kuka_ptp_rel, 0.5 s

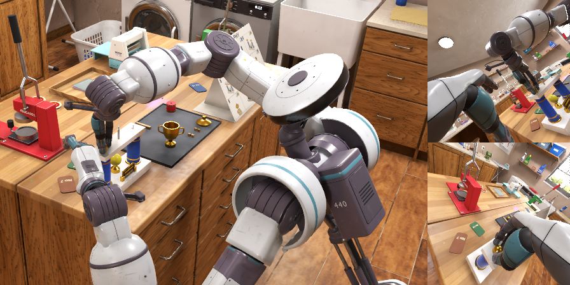R joints 151 -7 -93 83 89 -114 135, 667 242 178, 1 1 -100, 62 -79 0, 18, tips 21 39 153, 34 77 155, 8 77 155. L joints 39 46 47 134 85 -67 -5, 565 430 222, 69 -31 -66, -60 28 -75, 119, tips 21 14 152, 30 -130 154, 6 -130 154. Torso joints 283. Base. Camera -403 1302 1081, 47 -73 -51, -81 -58 8

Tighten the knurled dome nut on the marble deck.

R: PTP_REL {A1 -1.12, A2 10.99, A3 2.82, A4 15.17, A5 -12.36, A6 21.34, A7 -36.19}
R: GRIP(32.0)
R: SET_thumb({thumb_x 0.1, thumb_y -7.2, thumb_z 0.2})
R: SET_index({index_x -0.7, index_y 9.5, index_z -0.5})
R: SET_middle({middle_x 0.8, middle_y 11.1, middle_z -0.2})
L: PTP_REL {A1 0.07, A2 0.08, A3 -0.08, A4 -0.08, A5 -0.01, A6 0.03, A7 0.03}
